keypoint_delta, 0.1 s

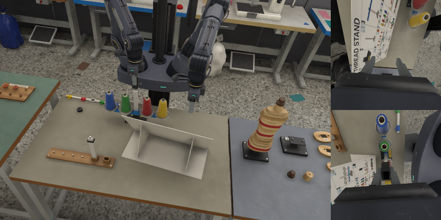R -102 811 1028, 0 100 0, 16 0 99, 22. L 168 781 836, 0 100 0, 14 0 99, 60. Base. Camera 1099, 4 70 71, 100 -6 0

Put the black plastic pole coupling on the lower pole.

R500503502504499520497500477 L500500500500500501500500501 B500500500
